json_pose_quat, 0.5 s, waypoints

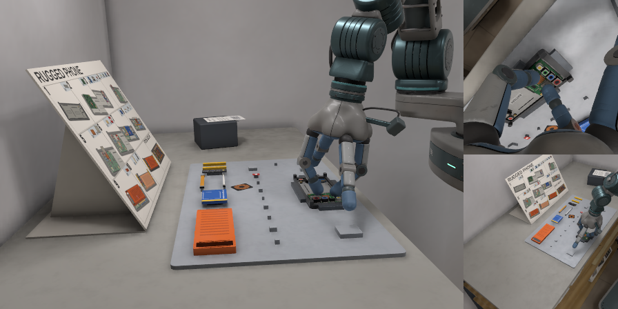R 422 174 32, 19 2 -98, 98 11 19, 12, tips 0 -15 158, 124 0 138, 0 15 157, -124 0 138. Camera 524 933 286, 9 -97 -24, -100 -8 -4
{"arm": {"position": [0.422, 0.174, 0.032], "rotation": [0.063, 0.663, 0.743, 0.070], "gripper": 0.012, "thumb": [0.000, -0.015, 0.158], "index": [0.124, 0.000, 0.138], "middle": [0.000, 0.015, 0.157], "ring": [-0.124, 0.000, 0.138]}}

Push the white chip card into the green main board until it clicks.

{"arm": {"position": [0.433, 0.172, 0.050], "rotation": [0.070, 0.662, 0.742, 0.077], "thumb": [0.000, -0.016, 0.158], "middle": [0.000, 0.016, 0.158], "ring": [-0.124, 0.000, 0.139]}}
